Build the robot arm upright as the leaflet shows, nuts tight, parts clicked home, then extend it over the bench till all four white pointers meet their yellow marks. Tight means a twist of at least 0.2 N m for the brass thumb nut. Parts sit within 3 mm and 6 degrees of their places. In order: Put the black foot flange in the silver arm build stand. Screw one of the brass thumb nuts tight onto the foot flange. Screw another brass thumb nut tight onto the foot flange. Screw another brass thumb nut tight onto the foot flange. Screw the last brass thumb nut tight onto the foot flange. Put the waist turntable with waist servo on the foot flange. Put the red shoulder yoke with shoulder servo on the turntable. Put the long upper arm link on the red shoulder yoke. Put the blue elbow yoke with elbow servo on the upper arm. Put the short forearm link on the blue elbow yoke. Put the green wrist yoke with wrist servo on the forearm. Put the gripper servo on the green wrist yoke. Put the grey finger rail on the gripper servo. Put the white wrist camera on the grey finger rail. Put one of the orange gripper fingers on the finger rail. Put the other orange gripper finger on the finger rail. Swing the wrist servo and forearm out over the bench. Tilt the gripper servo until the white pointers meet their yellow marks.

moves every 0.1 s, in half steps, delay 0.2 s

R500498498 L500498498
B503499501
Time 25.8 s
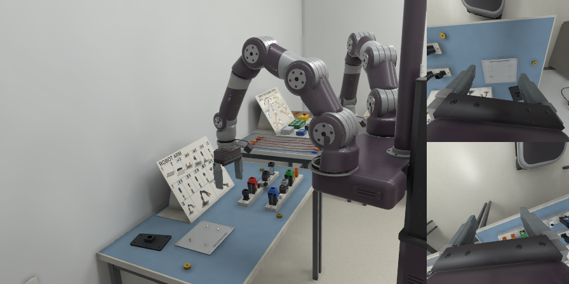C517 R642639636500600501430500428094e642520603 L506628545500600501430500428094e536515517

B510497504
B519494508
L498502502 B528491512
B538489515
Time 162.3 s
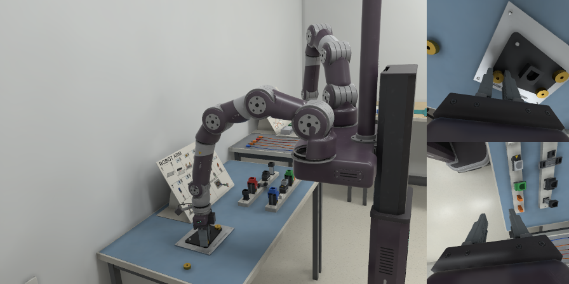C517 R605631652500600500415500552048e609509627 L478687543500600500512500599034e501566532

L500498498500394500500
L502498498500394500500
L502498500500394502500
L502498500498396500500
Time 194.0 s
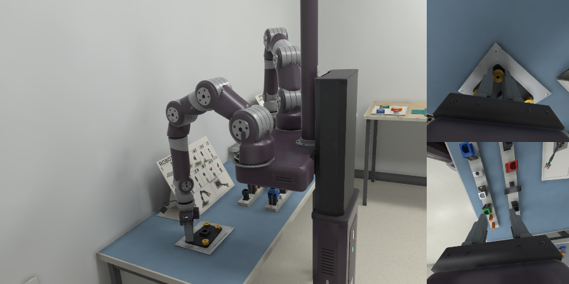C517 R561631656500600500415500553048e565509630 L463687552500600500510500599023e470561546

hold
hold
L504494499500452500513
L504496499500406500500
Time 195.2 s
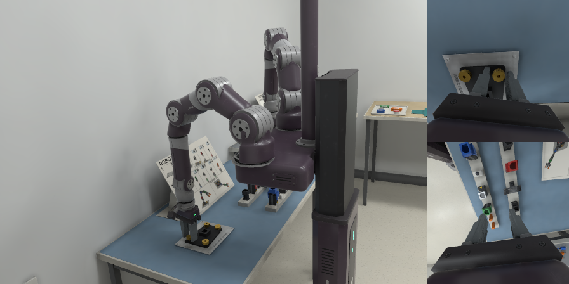C517 R561631656500600500415500553048e565509630 L463686552500600500420499560036e471560546

L500498498500388500500
L500498500500388500500
L502498498500388500500
L502500498500390500500
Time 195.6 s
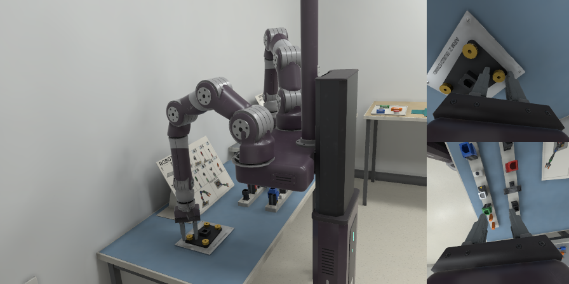C517 R561631656500600500415500553048e565509630 L463686552500600500402500482036e470561546

L500500498500388500500
L500500498500388500500
L502498498500390500500
L502498498500390500500
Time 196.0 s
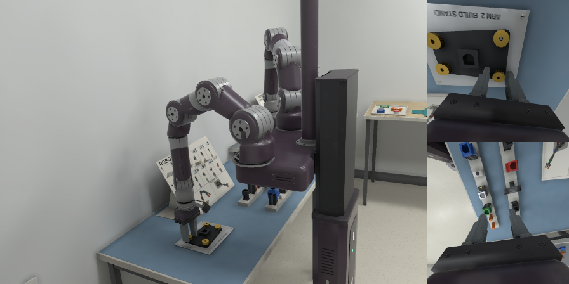C517 R562631656500600500415500553048e565509630 L463686552500600500448500414036e470561547

L502500498500388500500e502502500
L500500498500388502500
L500498498500394500500e506500497
L500498498500396500500
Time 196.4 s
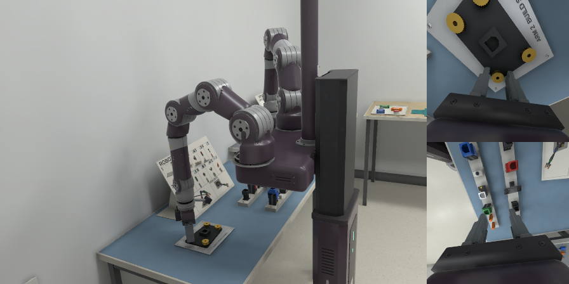C517 R561631656500600500415500553048e565509630 L463686552500600500519500402036e470561547

L500498498500394500500
L502498498500390500500
L502500498500390500500
L500500498500390500500
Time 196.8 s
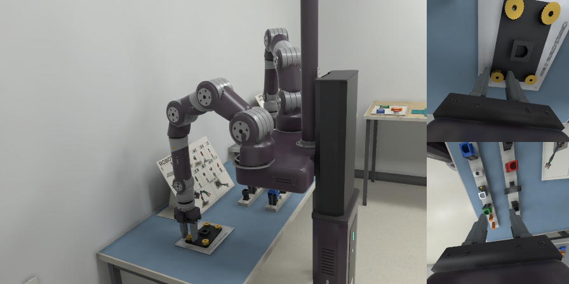C517 R562631656500600500415500553048e565510629 L463686552500600500589500454036e470561546

L500500498498390500500
L502498498498392502500
L502498498500428502500
L500498498500470500500
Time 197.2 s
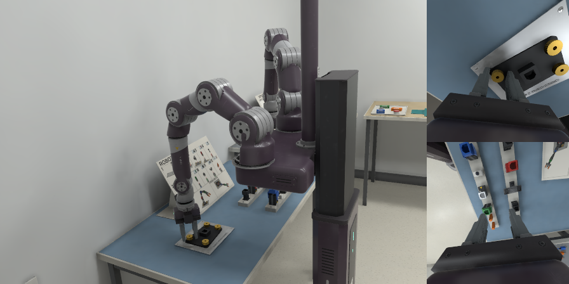C517 R562631656500600500415500553048e565510629 L463687552500600500594500535036e470561546

L502500498
hold
L500498500500504502471
L500498498502538500500
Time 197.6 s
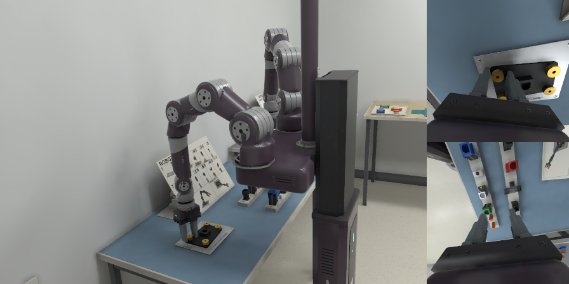C517 R562631656500600500415500553048e566510629 L463687552500600500577500564036e470561547

L502498500502582500500
L502498500500608500500
L502498500500614500500
L502498500502614498500
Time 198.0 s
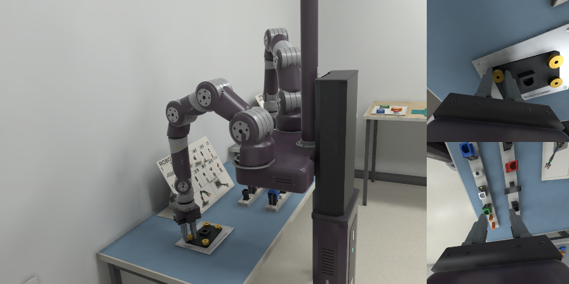C517 R561631656500600500415500553048e565510629 L463687552500600500592500539025e470561546

L504498499502614498500
L504498499500614498500
L504498499500612498500
L504498499500614498500
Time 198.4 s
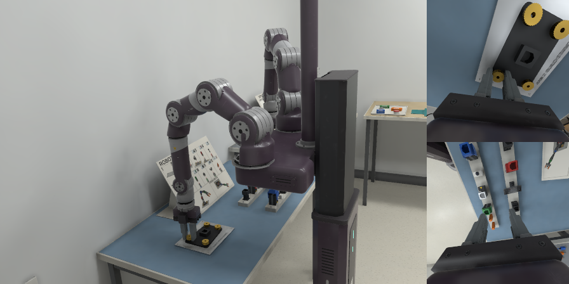C517 R561631656500600500415500553048e565510629 L463687552499600500590501457025e470561546

L504498499500614498500
L504498499500614500500
L504498499500612500500
L504498499500614498500
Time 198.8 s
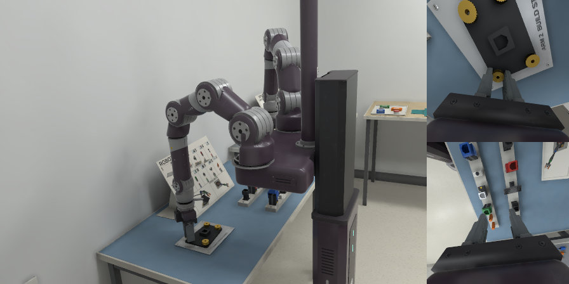C517 R561631656500600500415500553048e566510629 L463687552500600500529500404025e470561546

L504498499502614498500
L504500499502614500500
L504500499502612500500
L504500499502612500500
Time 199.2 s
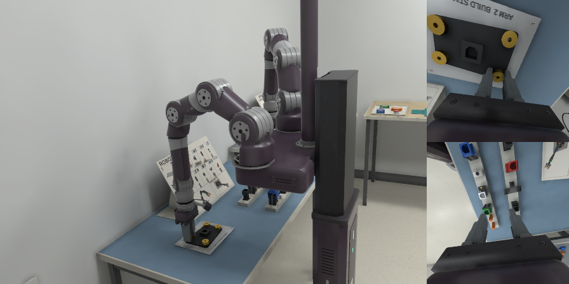C517 R561631656500600500415500553048e565510629 L463687552500600500448500415025e470561546

L504500499500612500500
L504500499500614500500
L506500499502614498500
L506500499502612498500
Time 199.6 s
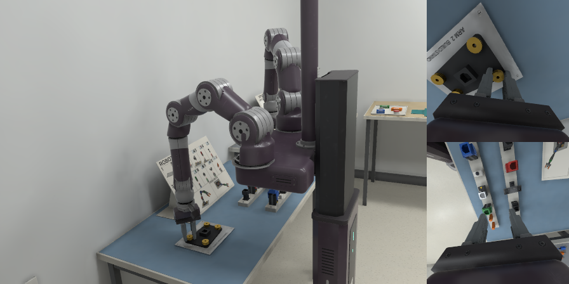C517 R561631656500600500415500553048e566510629 L463687552499600500402499481025e470561546

L506500499502612498500
L506500499502614500500
L506500499502614500500
L506500499502616498500
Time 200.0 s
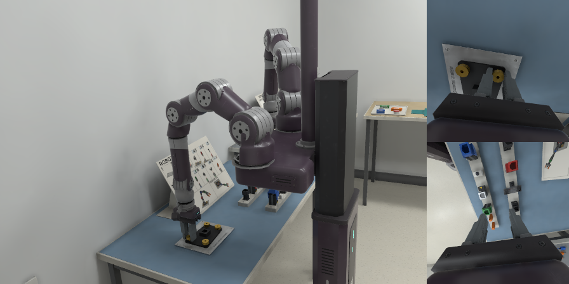C517 R561631656500600500415500553048e566510629 L463687552500600500420500560025e470561546

L506500499502612498500
L504500499502614498500
L504500499502610500500
L504500499502578500500
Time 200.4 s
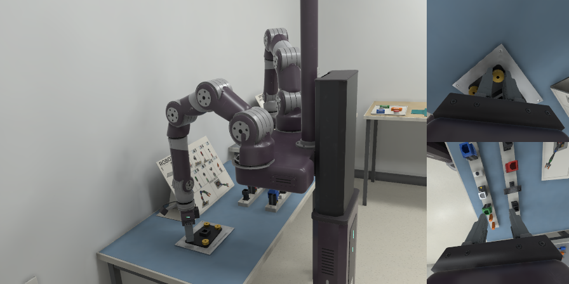C517 R561631656500600500415500553048e566510629 L463687552500600500481500598025e470561546

hold
L504500499500508498500
hold
hold
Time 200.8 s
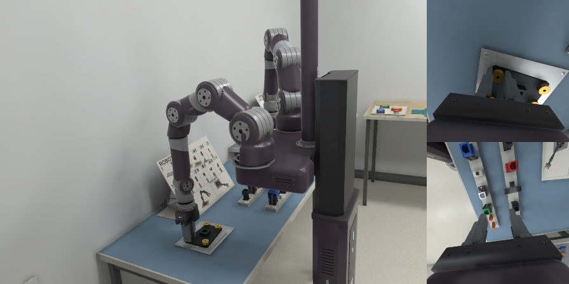C517 R561631656500600500415500553048e566510629 L463687552499600500544500590025e470561546

L504500499500452500511
L504500499500406500500
L504500499500386500500
L502498498500386500500
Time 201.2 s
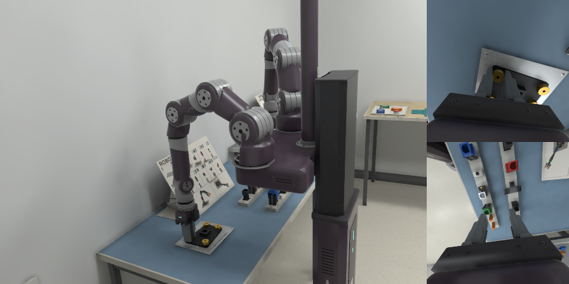C517 R561631656500600500415500553048e566510629 L463687552500600500542500591025e470561547

L500498498500386500500
L500498498500388500500
L502500498498388500500
L502500498498390500500
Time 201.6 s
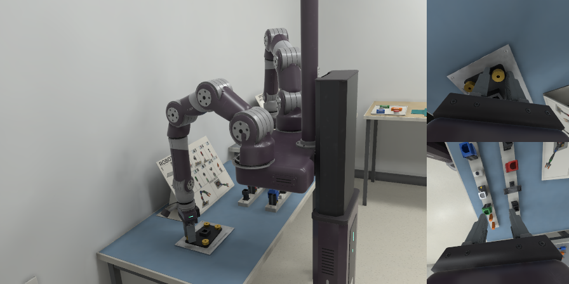C517 R562631656500600500415500553048e566510629 L463687552500600500452500588036e470561546

L502498498498390500500
L500498498500390500500
L502498498500390500500
L502498498500388500500
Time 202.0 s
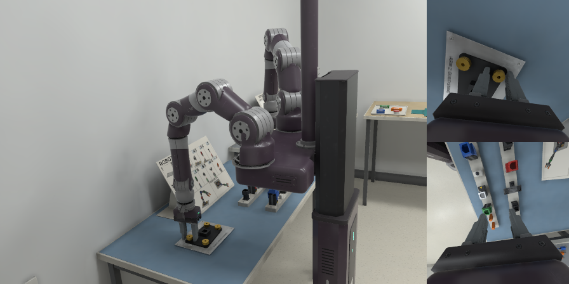C517 R562631656500600500415500553048e566510629 L463687552500600500403500523036e470561547

L502498498500390500500
L500500498500390500500
L500500498498390500500
L500500498498390500500
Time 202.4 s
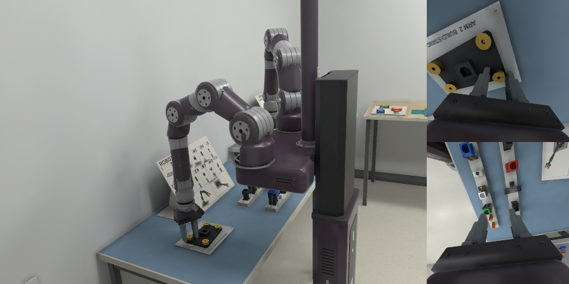C517 R561631656500600500415500553048e565510629 L463687552500600500418500443036e470561547

L502498498500388500500
Re500500502 L502498498500388502500e502500498
L501500496500392502500
L502498498500398500500
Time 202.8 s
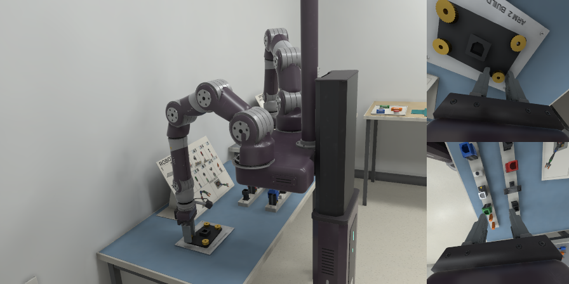C517 R561631656500600500415500553048e565510629 L463687552500600500477500403036e469561547

L502498498500396500500
L500498500500392500500
L500500498500388500500
L500500498500390500500
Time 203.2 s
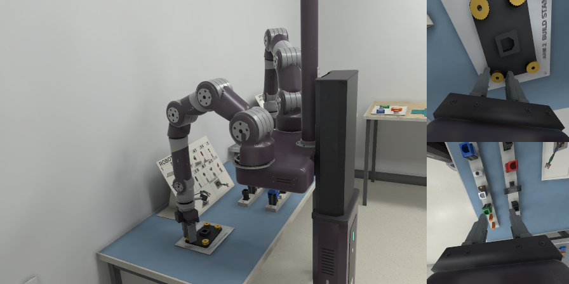C517 R562631656500600500415500553048e565510630 L463687552500600500562500422036e470561546

L500498498500390502500
L502498498498390502500
L502498498498390500500
L502500498500392500500
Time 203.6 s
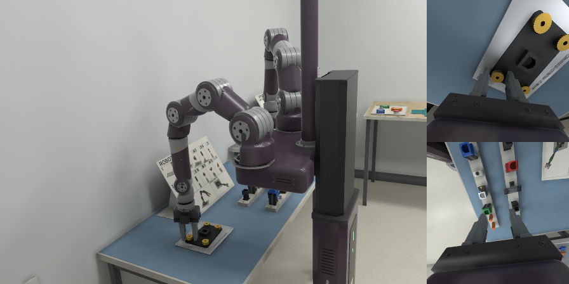C517 R561631656500600500415500553048e565510630 L463687552500600500600500494036e470561546

L500498498500426500500
L500498498500470500500
hold
hold
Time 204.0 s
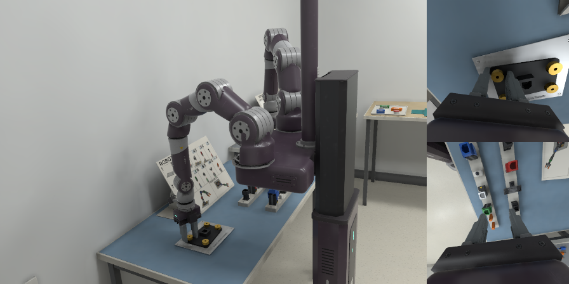C517 R561631656500600500415500553048e565510630 L463687552500600500579500562036e470561547

L502498500500548502471
L502498500502594500500
L502498500502612498500
L502498500502614500500
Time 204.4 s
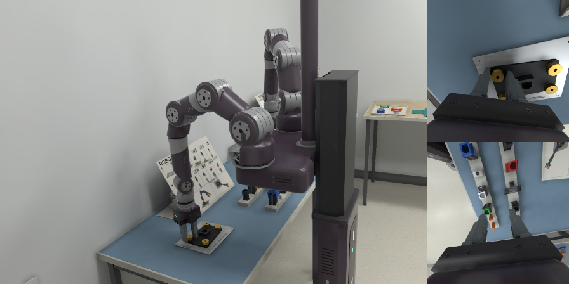C517 R561631656500600500415500553048e565510630 L463687552499600500585501553025e470561547

L502500500502614500500
L502500500500614498500
L504500499500614498500
L504500499502614498500
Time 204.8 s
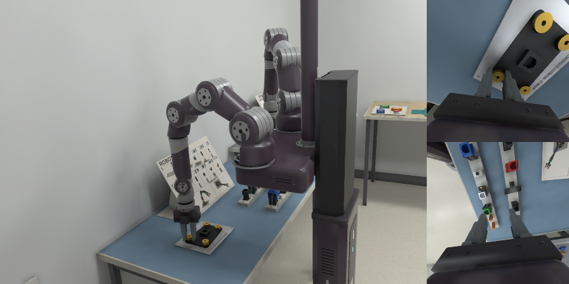C517 R561631656500600500415500553048e565510630 L463687552499600500596501473025e470561546

L504500499502608498500e500500498
L504500499500604498500
L504500499500606498500
L504500499500610498500
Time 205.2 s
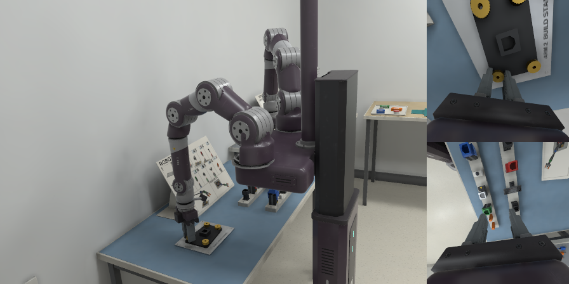C517 R561631656500600500415500553048e565509630 L463687552500600500546500411025e470561546

L504500499500614500500
L504500499502614500500
L506500499502612500500
L506500499502612500500
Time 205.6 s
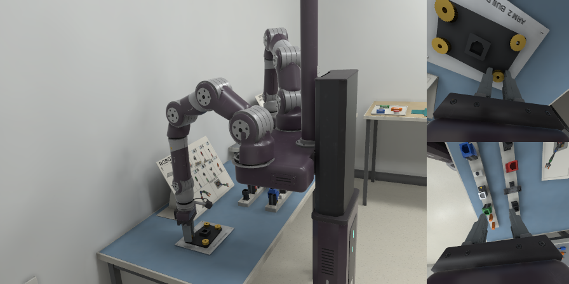C517 R561631656500600500415500553048e565509630 L463687552500600500467500406025e471561546

L506500499502614498500
L506500499500612498500
L506500499502612500500
L506500499502612500500
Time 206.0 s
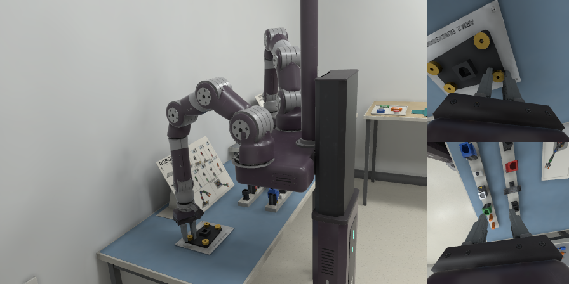C517 R561631656500600500415500553048e565509630 L463687552500600500408500462025e470561546

L506500499502612500500
L504500499500614498500
L504500499500614498500
L504500499502614500500
